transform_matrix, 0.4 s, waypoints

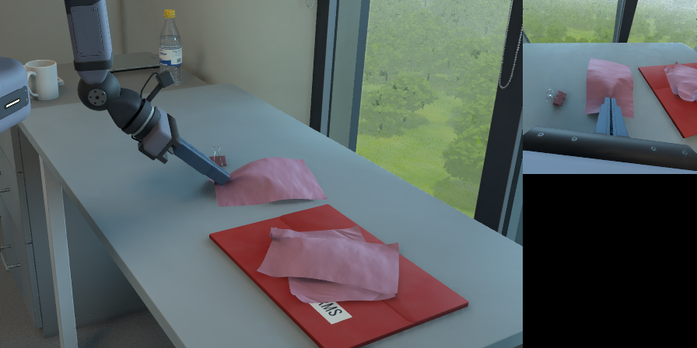R 343 430 31, 69 34 -64, 44 -90 -1, 2. Camera 699 -669 556, -22 88 -41, 97 26 3
matrix: 0.576 0.438 0.690 0.343 0.276 -0.899 0.340 0.430 0.769 -0.006 -0.639 0.031; gripper: 0.002

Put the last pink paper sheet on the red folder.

matrix: 0.586 0.409 0.700 0.361 0.254 -0.912 0.320 0.423 0.770 -0.010 -0.638 0.185; gripper: 0.005
